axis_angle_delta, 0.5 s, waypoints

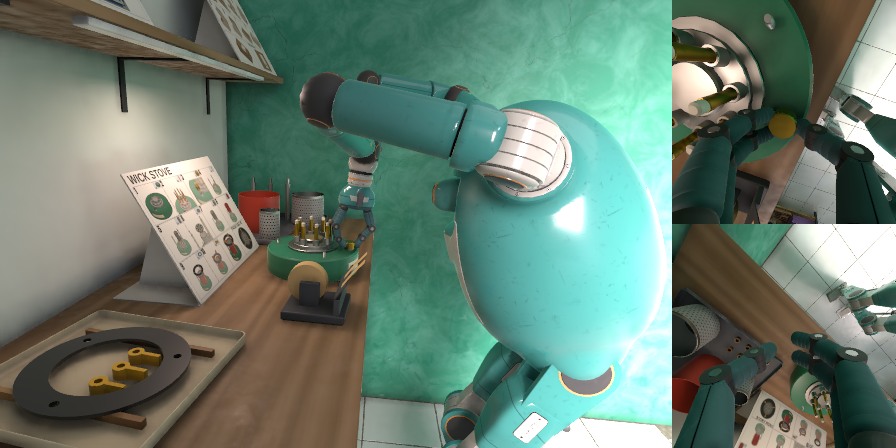R 428 -379 257, -1 -1 -100, -83 56 0, 15, tips 0 -16 145, 12 16 146, -12 15 147. L 392 -77 81, 11 3 -99, -90 -41 -11, 20, tips 0 19 144, 12 -18 146, -12 -17 146. Base. Camera 148 945 386, 26 -94 -24, -96 -27 4

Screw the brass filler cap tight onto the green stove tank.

right position: 0.0 0.0 -0.1; rotation: -0.33 0.94 0.08 0.1; thumb: 0.0 -0.1 0.0; index: 0.0 0.0 0.0; middle: 0.0 0.0 0.0
left position: 0.1 0.1 -0.2; rotation: 0.00 0.00 -1.00 62.4; gripper: 0.5; thumb: 0.0 -2.1 -1.0; index: 0.0 2.0 -0.8; middle: 0.0 1.7 -0.6
base: 0.0 0.0 0.0
